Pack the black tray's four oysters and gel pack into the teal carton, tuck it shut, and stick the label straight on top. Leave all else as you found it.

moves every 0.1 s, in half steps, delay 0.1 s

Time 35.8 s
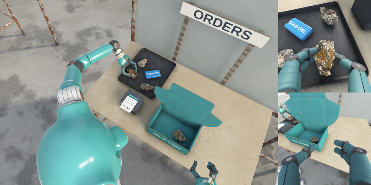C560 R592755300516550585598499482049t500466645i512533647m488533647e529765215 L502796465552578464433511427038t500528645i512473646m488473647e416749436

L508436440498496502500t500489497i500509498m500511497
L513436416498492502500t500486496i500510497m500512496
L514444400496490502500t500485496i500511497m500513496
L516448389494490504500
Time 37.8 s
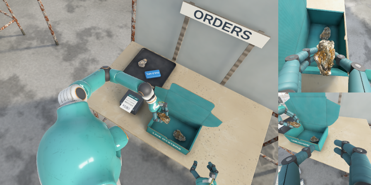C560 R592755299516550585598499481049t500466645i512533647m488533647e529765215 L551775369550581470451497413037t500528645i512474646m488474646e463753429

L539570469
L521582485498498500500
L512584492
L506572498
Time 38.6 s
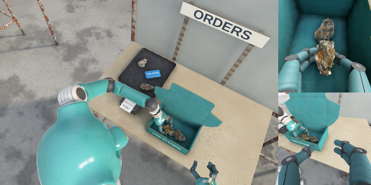C560 R592755299516550585598499481049t500466645i512533647m488533647e529765215 L560801362550581470452497412038t500528645i512473646m488473646e467765417

Lt500503500i500497500m500496500
Lt500504500i500495500m500495500
Lt500507500i500493500m500490500
Lm500489501
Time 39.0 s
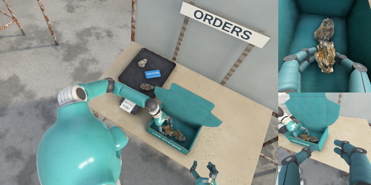C560 R592755299516550585598500481049t500466645i512533647m488533647e529765215 L560801362551581470452497412045t500533645i512470646m488472645e467765417

Lm500488501
L500500504m500490501
L500492504t500499500m500490501
L496474504t500499500
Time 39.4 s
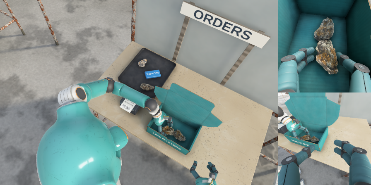C560 R592755299516550585598500481049t500466645i512533647m488533647e529765215 L559801362550581470453497412056t500537645i512465646m488463646e467765417

L492444506m500500501
L482422511m500505500
L467412523500498500500
L451414536498494500500
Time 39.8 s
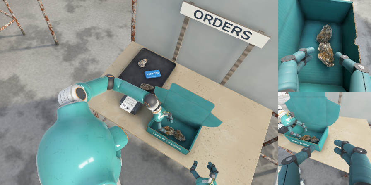C560 R592755299516550585598499482049t500466645i512533647m488533647e529765215 L555785365551581470453497412056t500537645i512465646m488462647e467760422

L434426552496490500500m500502500e448466554
L424438563496488500500
L417442567494488498500
L415446569494488498500
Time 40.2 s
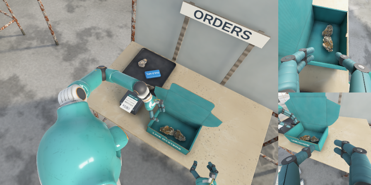C560 R592755300516550585598500482049t500466645i512533647m488533647e529766215 L542772375554580472460495409055t500537645i512465646m488464647e457754431

L415448571496486500500
L421452571496486500500
L437470574498486498500
L459494579502488498500
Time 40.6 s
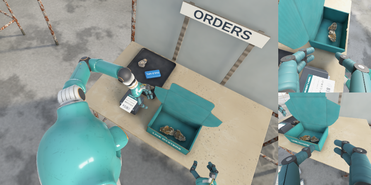C560 R592755299516550585598499482049t500466645i512533647m488533647e529765215 L524761391558578475469493405055t500537645i512465646m488464647e434745439

L487524588506488498500
L508548594510488498500
L520562597512488496500
L524566599514488497500
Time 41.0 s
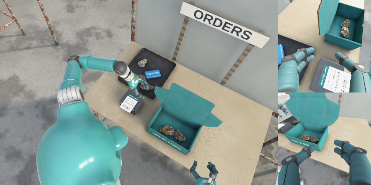C560 R592755299516550585598500481049t500466645i512533647m488533647e529765215 L522767410561578485478498403055t500537645i512465646m488464647e419742439

L524568597514488497500
L524568595514490497500
L521566581512490498500
L516558565510492498500
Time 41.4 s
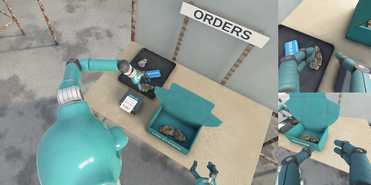C560 R592755300516550585598499481049t500466645i512533647m488533647e529765215 L527784433563578498486509401055t500537645i512465646m488464647e417748436

L510546540508494498500
L505530520
L502514508
hold
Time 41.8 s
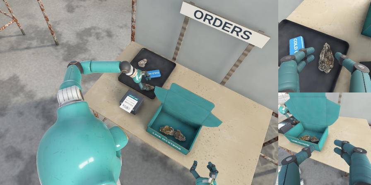C560 R592755299516550585598499481049t500466645i512533647m488533647e529765215 L529791439563577503489513401055t500537645i512465646m488464647e417751435

hold
L502508498
L504518498500502500500
L506530498498504498500
L506538498
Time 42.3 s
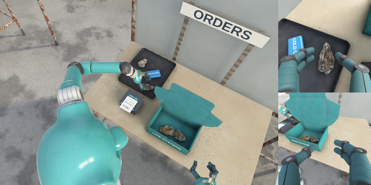C560 R592755299516550585598499481049t500466645i512533647m488533647e529765215 L529793439563577502488513402055t500537645i512465646m488464647e418752435

L504538498498502500500
L504530500
L502522500500502500500
L500512500
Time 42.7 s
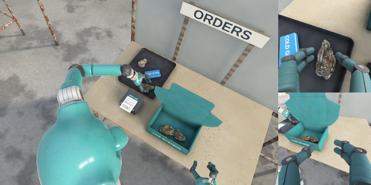C560 R592755299516550585598499481049t500466645i512533647m488533647e529765215 L530800439564577500487511402055t500537645i512465646m488464647e419756433

L498506500
hold
hold
Lt500497501i500504501m500504500
Lt500496500i500505500m500505500
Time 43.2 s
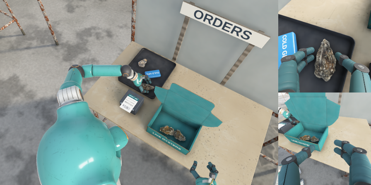C560 R592755299516550585598499481049t500466645i512533647m488533647e529765215 L530801438564577500486511402054t500536645i512465646m488464647e418756432

Lt500495500m500505500
Lt500495500i500505500m500505500
Lt500495500i500505500m500505500
Lt500495500m500505500
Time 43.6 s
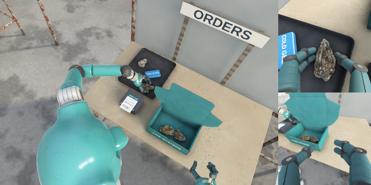C560 R592755299516550585598500481049t500466645i512533647m488533647e529765215 L530801438564577499486511402045t500532645i512471646m488470647e418756432

Lt500495500i500505500m500505500
L500504502t500495500i500505500m500505500
Lt500495500i500505500m500506500
Lt500501500i500499500
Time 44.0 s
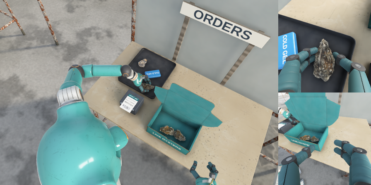C560 R592755299516550585598499482049t500466645i512533647m488533647e529765215 L530801439564577500486512402037t500527645i512475647m488472647e419756432

Li500499500m500506500
Lm500506500
Lm500506500
Lm500507499
Lm500507499
Lt500497499i500503499m500505498
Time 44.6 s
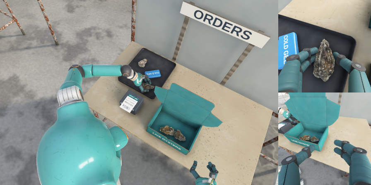C560 R592755299516550585598499482049t500466645i512533647m488533647e529765215 L530801439564577501486513402038t500529646i512474647m488474648e419756432

Lt500490498i500508498m500509497
Lt500484496i500512497m500513496
Lt500484495i500512497m500515496
Lt500484495m500515496
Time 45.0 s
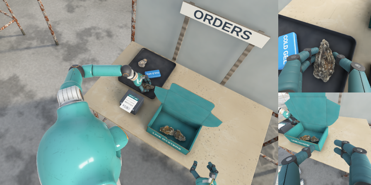C560 R592755299516550585598499481049t500466645i512533647m488533647e529765215 L530801439564577501486513402033t500527645i512477646m488476647e419756432

Li500512497m500516496
hold
hold
L498500498
L498490496
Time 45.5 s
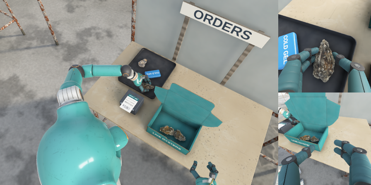C560 R592755299516550585598499481049t500466645i512533647m488533647e529765215 L530801439564577501486513402032t500526645i512477646m488476647e419756432

L496470494498498502500
L494444494498498502500t500490497i500508498m500511497
L488422498496492506500
L480406499494488512500t500488496i500509497
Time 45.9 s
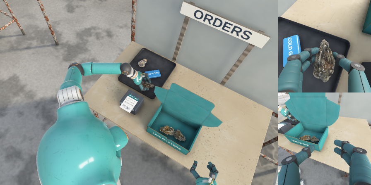C560 R592755299516550585598499482049t500466645i512533647m488533647e529765215 L529791438562578501489510401033t500527645i512478646m488477647e418751435

L473410485493492516500t500486496i500510497m500513496
L469424465491500518500t500484495i500512496m500514496
L469446431491512516500
L472464401494524512500
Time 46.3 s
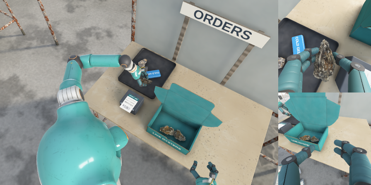C560 R592755300516550585598499482049t500466645i512533647m488533647e529765215 L522774430553585496488503401032t500527645i512478646m488477647e419741440

L472478383494532508500i500511497
L475480379494532508500
L482482381494528508500
L496486388496522506500
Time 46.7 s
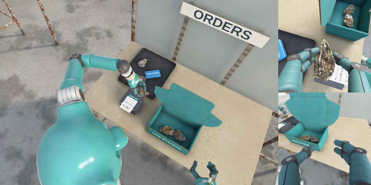C560 R592755299516550585598499481049t500466645i512533647m488533647e529765215 L518770407546587483469499405032t500527645i512478646m488477647e422740441

L528494401498506504500
L559500416500486504500
L591506429500468502500
L610510440502458500500
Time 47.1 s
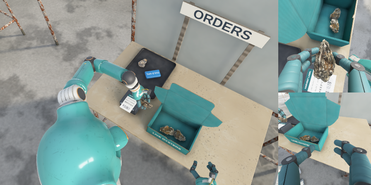C560 R592755300516550585598499481049t500466645i512533647m488533647e529765215 L529769385545588485474497403032t500527645i512478646m488477647e450747437

L616510442504454500500
L618510440506452500500
L616512442506454498500
L616514442504454498500
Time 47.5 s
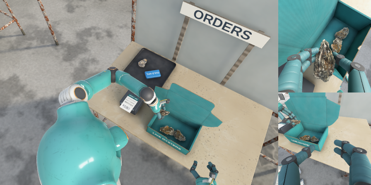C560 R592755300516550585598499481049t500466645i512533647m488533647e529765215 L552772375546589502504500400032t500527645i512478646m488477647e474750425

L612516448504454498500
L608522452504458500500
L589542467502468500500
L567562484502478498500e528502445
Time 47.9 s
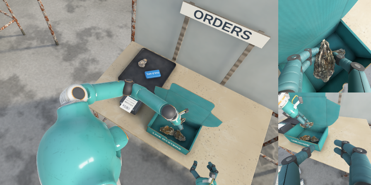C560 R592755299516550585598499481049t500466645i512533647m488533647e529765215 L575776364543589519535503406032t500527645i512478646m488477647e497748403

L544580504500488498500e505514470
L530586513e493524486
L517578515
L510562510t500488496i500509497m500510497
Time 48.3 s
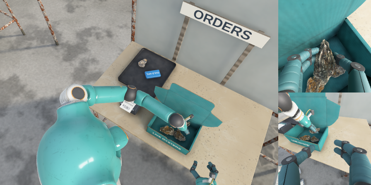C560 R592755300516550585598500481049t500466645i512533647m488533647e529766215 L584794365541588523542504409032t500527645i512478646m488477647e500751394

L506536506t500496499i500503499m500503499
L502520502t500501500i500499500m500499500
L500510500t500502500i500498500m500498500
Lt500503500i500497500m500497500
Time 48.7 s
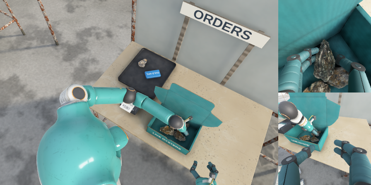C560 R592755299516550585598499481049t500466645i512533647m488533647e529765215 L585799365542588523542504409035t500528645i512477646m488476647e499753393

Lt500504500i500496500m500496500
Lt500506500i500492500m500492499
Lt500503500
Lm500496500
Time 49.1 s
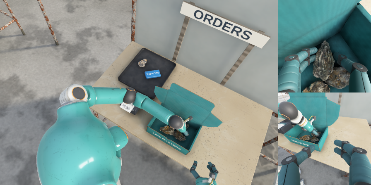C560 R592755299516550585598499481049t500466645i512533647m488533647e529765215 L585800365542588522542504409046t500533645i512472646m488470647e499754393

L498494500i500497500
L496484500
L490462498
L480438495
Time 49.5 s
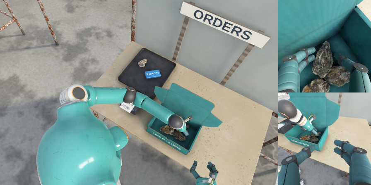C560 R592755299516550585598500481049t500466645i512533647m488533647e529765215 L584796365542588522541503409049t500534645i512468646m488467647e499753394

L462422499498502500500t500509500i500491500m500492499e497480532
L442422508496506500500t500512500i500488500m500489499e482486551
L423432525492510498500m500490500
L406450543486512497500i500494500m500494500
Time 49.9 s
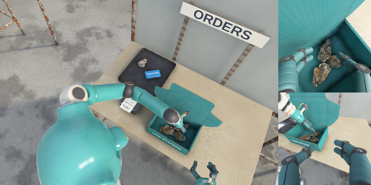C560 R592755299516550585598500482049t500466645i512533647m488533647e529765215 L572779367544588518538500407068t500543645i512458646m488458646e494751404

L396460552484514497500
L390464556484516497500e405514586
L390466556484518497500e397506582
L390468558484518499500e387502576
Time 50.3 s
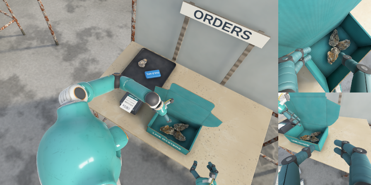C560 R592755300516550585598499482049t500466645i512533647m488533647e529765215 L552771376548588504528489405072t500545645i512456646m488456646e480754418

L392468560484516499500
L396468558484516497500
L405476566486510497500
L427490577494500500500
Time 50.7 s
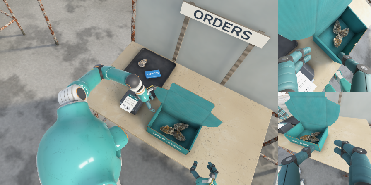C560 R592755299516550585598500482049t500466645i512533647m488533647e529765215 L529764388550586488516477404072t500545645i512456646m488456646e454753432

L454504592502488500500
L478518605508476500500
L492528614514468503500
L497532620516466503500
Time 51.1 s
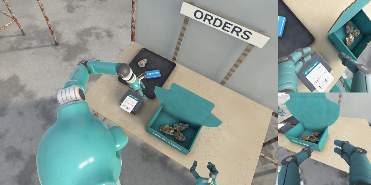C560 R592755299516550585598499482049t500466645i512533647m488533647e529765215 L520766409551586496528480406072t500545645i512456646m488456646e432751437

L500532618516466501500
L500532618516464501500
L501532620518464503500
L501532620518464503500
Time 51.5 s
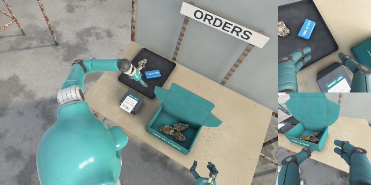C560 R592755299516550585598499481049t500466645i512533647m488533647e529765215 L520773435547586519551491415072t500545645i512456646m488456646e424749437

L502532618518464501500
L500532618516466501500e506500502
L502532618516466501500e516500503
L502532616516464501500e526504499
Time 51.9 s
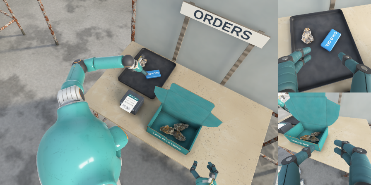C560 R592755299516550585598500481049t500466645i512533647m488533647e529766215 L519781465536583543574502432072t500545645i512456646m488456646e425749437

L502530608516468501500e532508497
L502536594514472501500e532510495
L501538572512478502500
L502526542508488500500
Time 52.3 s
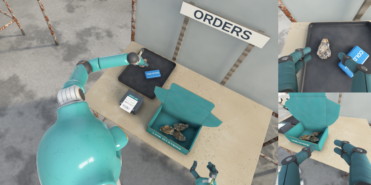C560 R592755299516550585598500481049t500466645i512533647m488533647e529765215 L518787485526579556585509449072t500545645i512456646m488456646e430751437

L503520518504494500500
hold
hold
hold
